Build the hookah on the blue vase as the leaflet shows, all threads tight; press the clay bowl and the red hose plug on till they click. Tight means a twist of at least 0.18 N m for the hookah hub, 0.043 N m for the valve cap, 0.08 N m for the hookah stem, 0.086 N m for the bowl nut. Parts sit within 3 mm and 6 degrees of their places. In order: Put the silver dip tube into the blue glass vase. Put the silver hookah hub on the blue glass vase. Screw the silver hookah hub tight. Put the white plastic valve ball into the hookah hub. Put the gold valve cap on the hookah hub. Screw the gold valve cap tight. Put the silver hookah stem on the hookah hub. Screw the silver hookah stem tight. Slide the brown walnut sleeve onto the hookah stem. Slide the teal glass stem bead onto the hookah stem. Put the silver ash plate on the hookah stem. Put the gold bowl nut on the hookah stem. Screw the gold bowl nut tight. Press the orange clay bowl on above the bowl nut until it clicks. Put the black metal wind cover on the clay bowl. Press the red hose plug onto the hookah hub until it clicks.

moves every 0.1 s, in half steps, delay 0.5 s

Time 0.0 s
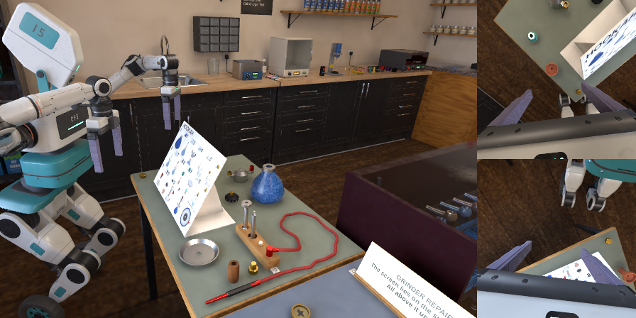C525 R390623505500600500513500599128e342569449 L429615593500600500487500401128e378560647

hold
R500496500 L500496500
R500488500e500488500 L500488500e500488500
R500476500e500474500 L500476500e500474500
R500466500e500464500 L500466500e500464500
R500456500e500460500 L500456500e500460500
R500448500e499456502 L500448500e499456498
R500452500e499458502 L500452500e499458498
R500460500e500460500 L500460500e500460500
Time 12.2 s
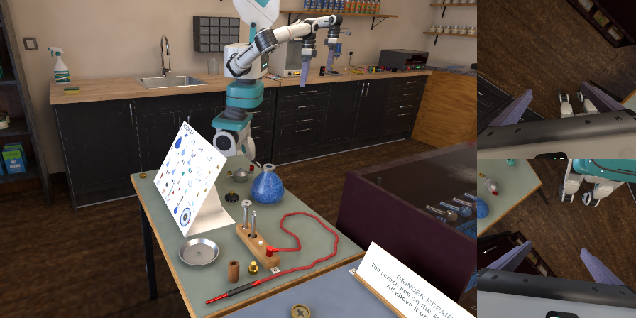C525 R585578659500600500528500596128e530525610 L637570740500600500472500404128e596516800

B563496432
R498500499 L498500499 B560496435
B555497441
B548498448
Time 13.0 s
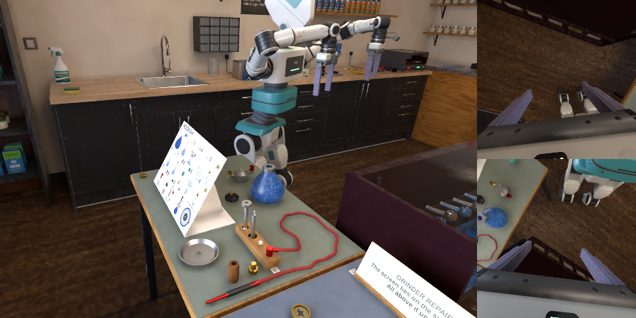C525 R597579612500600500560500580128e528525587 L675571669500600500440500420128e658516741

L500498506 B506500488
B515500474
L502502494 B525499457
R500504492 L501504490 B533498445
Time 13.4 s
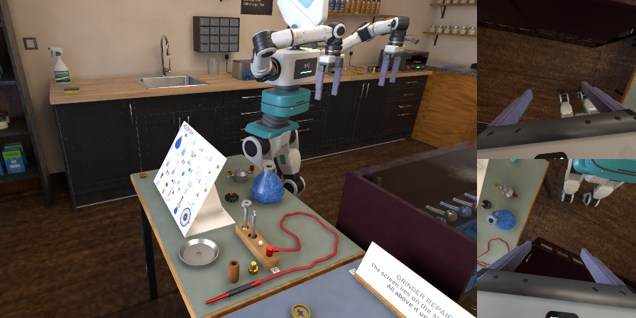C525 R597579595500600500570500571128e525525580 L682571640500600500430500429128e674516714

B538498437
B539498433
B538498435
L498500499 B534498442
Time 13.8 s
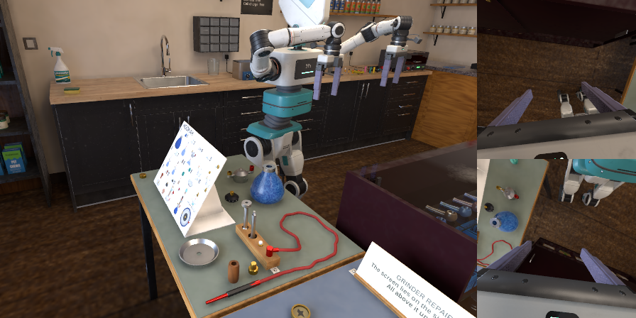C525 R595578591500600500574500567128e522525578 L682570633500600499426500433128e678516706

B527499454
B518499468
R501498504 L503498505 B508500484
L503498505 B506500492
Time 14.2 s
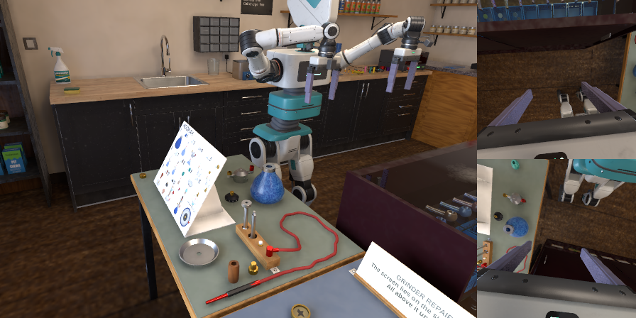C525 R584579574500600500585500552128e510525576 L677571599500600500415500448128e687516672

R503498503 L503498505 B515500486
B529499472
R499504491 B542498459
L498504493 B552498449
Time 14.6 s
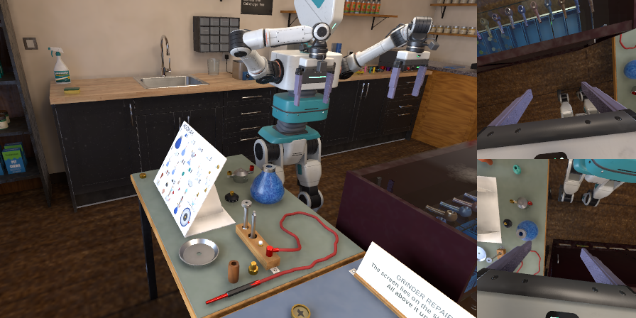C525 R574579563500600500592500539128e501525576 L669571573500600500408500461128e690516645

L497500497 B558497443
B560497440
B559497441
B554497446
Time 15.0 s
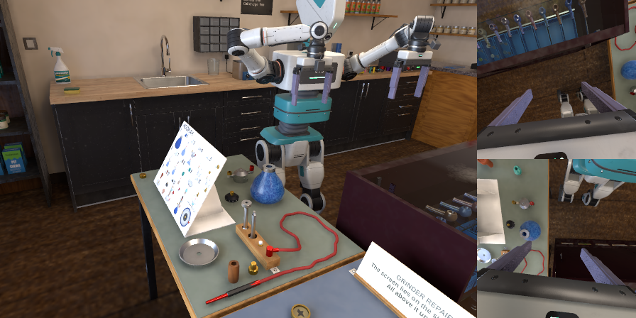C525 R571578558500600499594500535128e499525574 L667570564500600499406500465128e691516633

L499500502 B546498454
B536499464
B524499476
L503498503 B510499489
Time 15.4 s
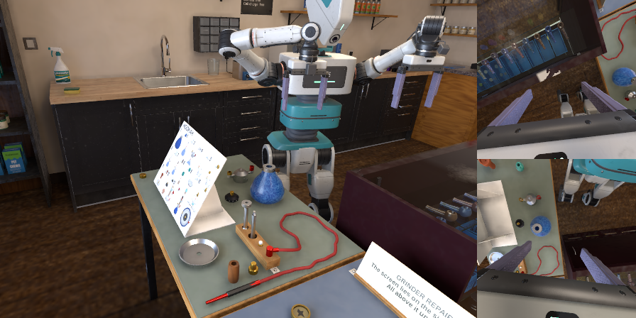C525 R559579538500600500598500518128e490525566 L655570527500600500402500482128e690516592

R503498503 L503498505
R503498505
hold
hold
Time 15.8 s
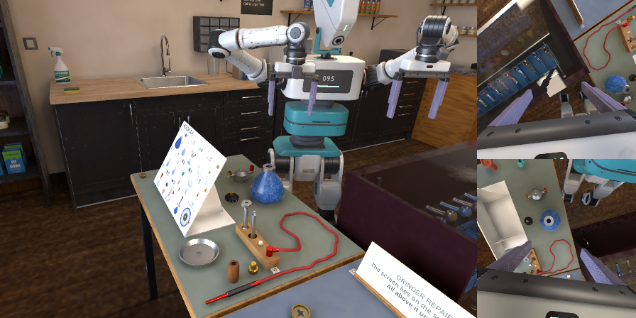C525 R546579522500600500600500504128e483525560 L639571497500600500400500496128e684516557

hold
hold
hold
hold
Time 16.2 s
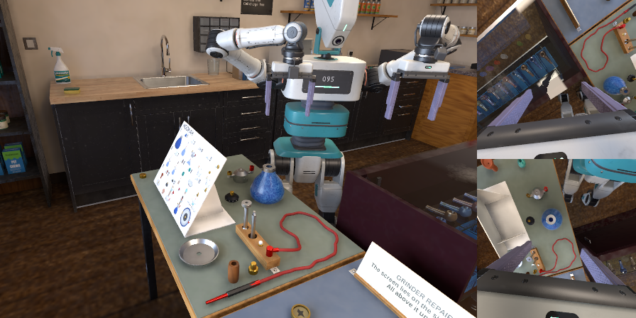C525 R544579521500600500600500502128e482525560 L637570495500600500400500498128e683516553

hold
B501500492
B503500478
B506500462
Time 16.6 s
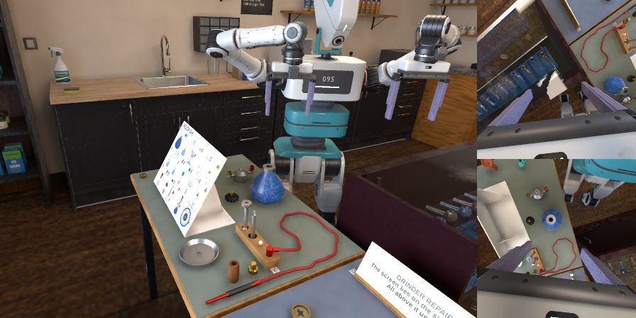C525 R544579521500600500600500502128e481525560 L637571495500600500400500498128e683516553

R496502499 L496500499 B508500449
L496500499 B509499440
R498500501 B510499434
B510499432
L498500499 B510500435
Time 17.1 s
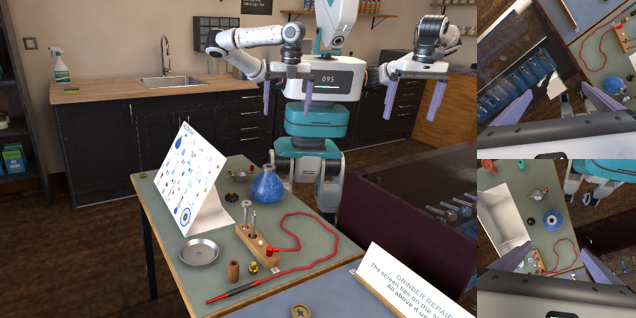C525 R542579522500600500600500499128e480525562 L634571493500600500400500501128e681516550

B509500443
B507500455
L502500499 B504499469
R502500501 L504500499 B502500485
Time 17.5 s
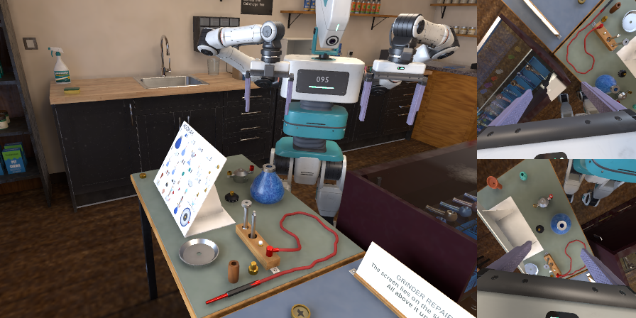C525 R524579528500600500598500481128e471525579 L610571484500600500402500519128e666516531

B502500491
R505500497 L504500499 B504500484
R501500498 B508500468
L496500501 B512500453
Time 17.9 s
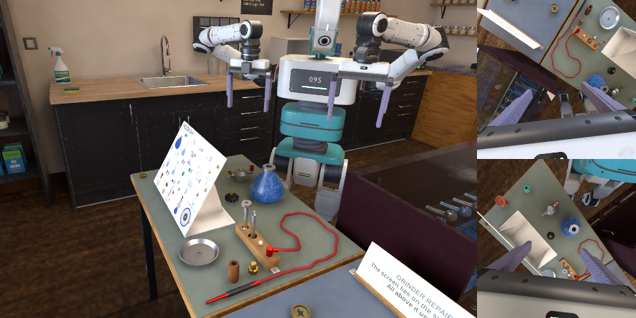C525 R509579538500600500593500464128e465525598 L585571479500600500407500536128e649516515

R496500501 L494500500 B515499441
B517499434
B517499431
R499500502 B516499432
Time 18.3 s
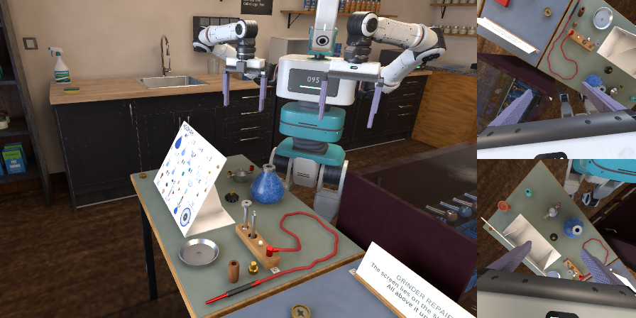C525 R506579541500600500592500460128e465525602 L579571478500600500408500540128e644516511

B515499437
B514499445
B511499457
R501500498 B507500471
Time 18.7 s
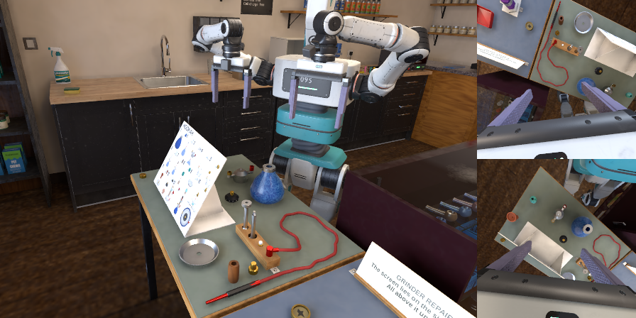C525 R492579551500600500583500445128e462525619 L553571476500600500417500555128e624516498

R502500499 L504500501 B503500487
L506500500
R502500499
R501500498
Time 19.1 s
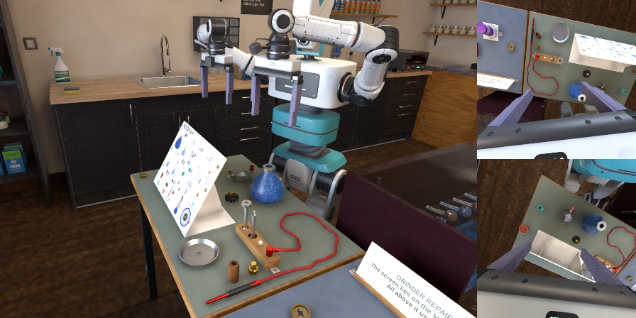C525 R478579565500600500571500430128e463525638 L524571480500600500429500570128e598516488

L498500499
hold
L500500500
hold
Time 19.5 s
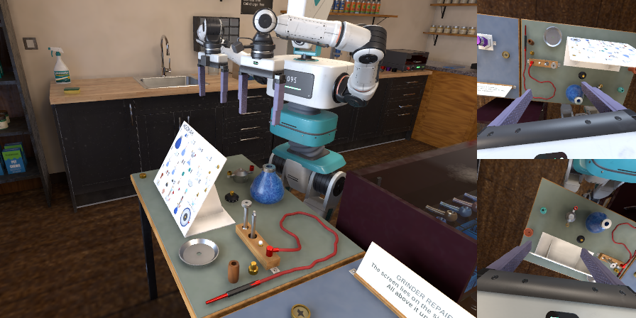C525 R475579570500600500567500426128e463525643 L517571482500600500433500574128e591516486

hold
L499510498500490500460
L495524494500476500460
L493538489500462500460
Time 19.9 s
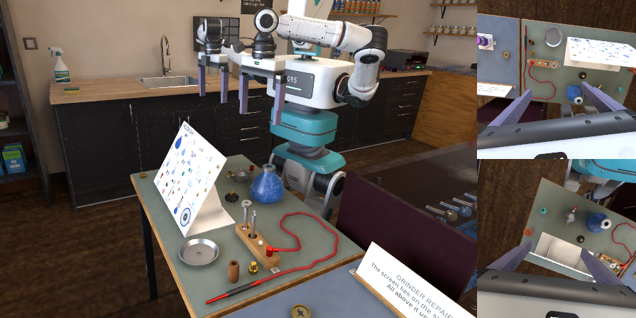C525 R476579569500600500567500426128e463525642 L517571482500600500433500574128e591516486

L491552487500448500460
L488566486500434500460
L486578483500424500466e489514495
L485588481500420500500e485516495
L486596483500420500500e483522493
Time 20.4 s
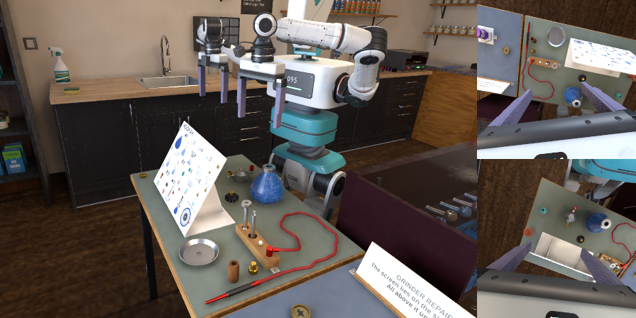C525 R476579569500600500567500426128e463525642 L516574482500600500424500565116e591517486

L488602484499430502500
L490602486499440502500e485546481
L491602489500452500500e483554480
L492602491500464500500e484556483
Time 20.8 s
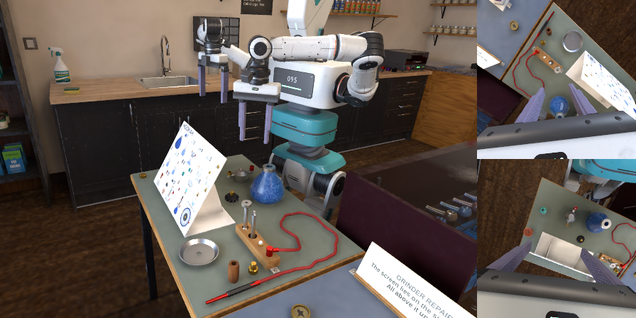C525 R476579569500600500567500426128e463525642 L514590478500600500402500518054e589520484

L495590494499478502500e491552483
L499572498499488502500e493540488
L500550500e494526494
L500534500500498500500
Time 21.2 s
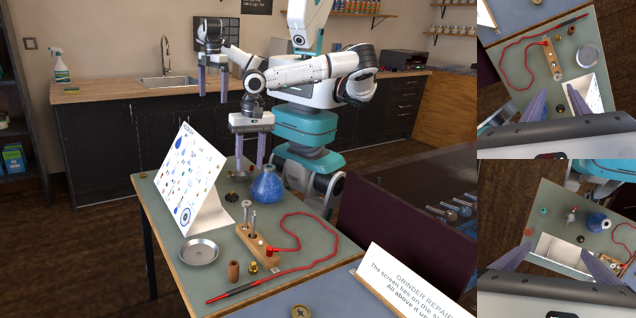C525 R476579569500600500567500426128e463525642 L511612475500600500405501468054e585527481

L500516500
hold
L500500500
hold
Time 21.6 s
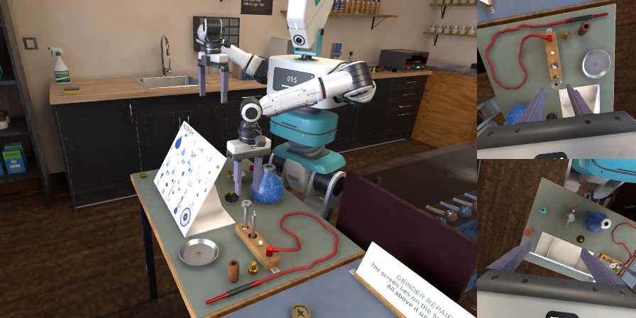C525 R476579569500600500567500426128e463525642 L510631474500600500411500454054e581538478

hold
L501508498
L501518498
L501526498498502499500
L501528498
L500524500
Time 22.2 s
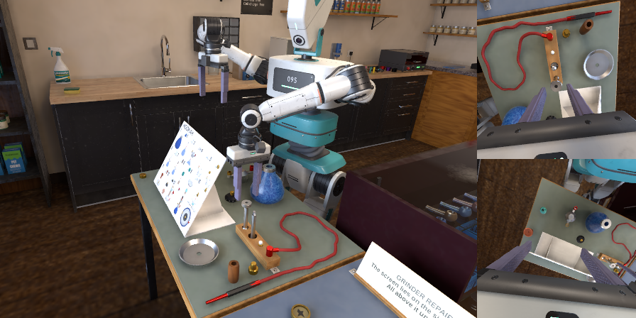C525 R476579569500600500567500426128e463525642 L510634474500600500412500453054e581541478

L500518500
L500510500
hold
hold
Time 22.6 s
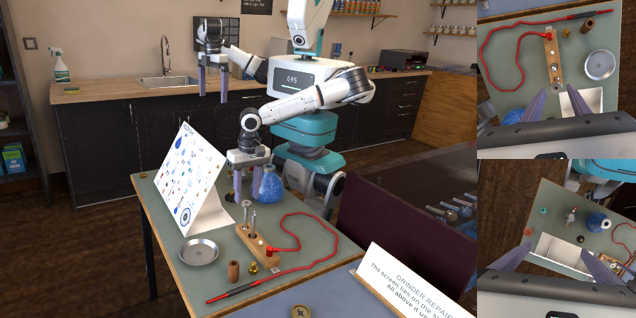C525 R476579569500600500567500426128e463525642 L510637473500600500411500454054e580543478

L500500500500500500474
hold
hold
hold
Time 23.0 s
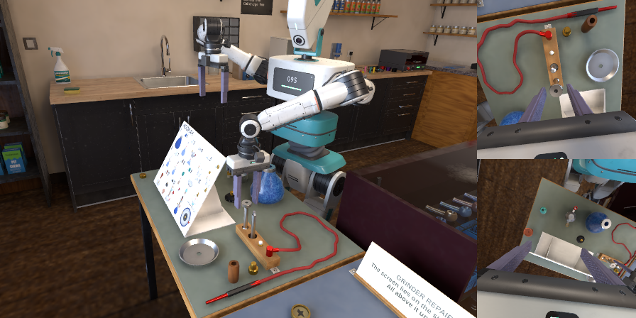C525 R476579569500600500567500426128e463525642 L510641473500600500411500454054e579545477

hold
hold
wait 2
L500484500
L500466500
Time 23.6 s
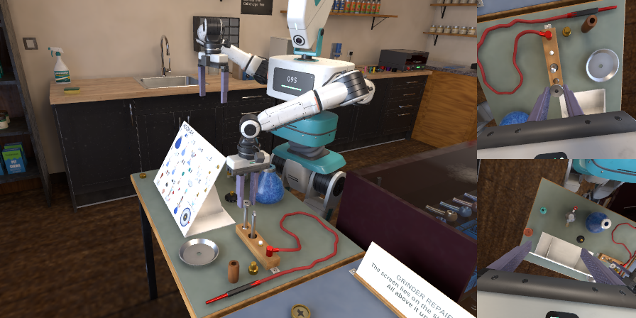C525 R476579569500600500567500426128e463525642 L510641473500600499411500454033e579545477

L500444500
L501430502
L505422512502504501500
L509422526500512500500e521456506
L516428545500520500500e522452509
L524438564501528498500
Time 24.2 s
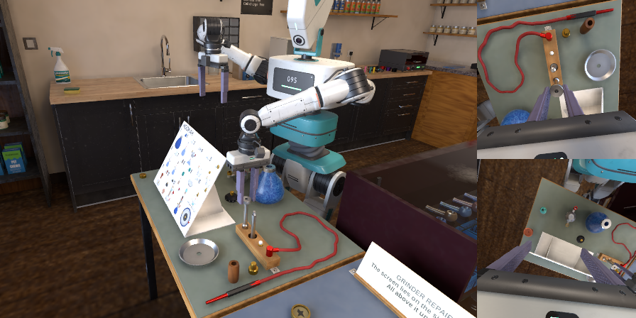C525 R476579569500600500567500426128e463525642 L510637473500600499411500454033e580543478

L532454581501536498500
L533464592501542498500
L535470597502544499500
L537474599502544499500e514474510
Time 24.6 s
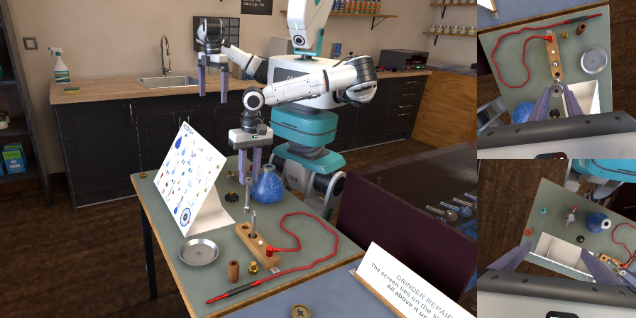C525 R476579569500600500567500426128e463525642 L512620477499600499408499460033e584535478

L537476599502544501500e507474512
L535476598501544498500e500476515
L535476598501544498500e493478517
L535480597502544499500e488480517
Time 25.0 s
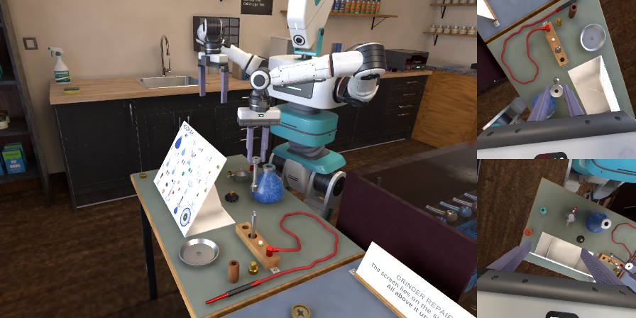C525 R476579569500600500567500426128e463525642 L518610496500600499401500487033e590527480

L533488585502538499500
L525496568502532501500
L515508546502520501500
L508516523502510499500
